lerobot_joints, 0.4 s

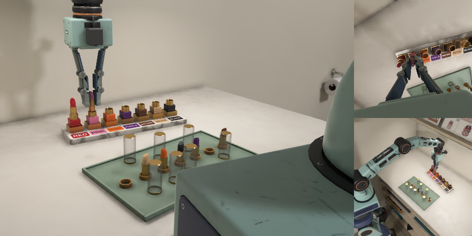R joints -10 65 -5 48 5 67 0, 701 89 92, 0 0 -100, 10 -99 0, 14. Torso joints 403. Camera -92 263 328, 84 -43 -34, -44 -90 4
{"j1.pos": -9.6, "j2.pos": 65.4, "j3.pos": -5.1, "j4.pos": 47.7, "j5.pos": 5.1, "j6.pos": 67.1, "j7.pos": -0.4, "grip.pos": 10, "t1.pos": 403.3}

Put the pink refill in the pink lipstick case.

{"j1.pos": -9.5, "j2.pos": 66.4, "j3.pos": -5.1, "j4.pos": 47.8, "j5.pos": 5.1, "j6.pos": 65.9, "j7.pos": -0.4, "grip.pos": 9, "t1.pos": 403.4}
